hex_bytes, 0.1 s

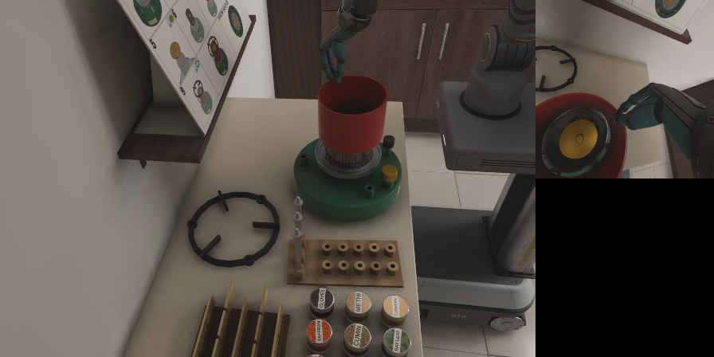R 103 513 786, 12 92 -36, -66 35 66, 0, tips 17 35 104, 18 47 105, 2 41 103. Base. Camera 775, -6 71 70, 100 9 0

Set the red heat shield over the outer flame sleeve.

7F881983F800800800FFF800800800800800800800800800800800800
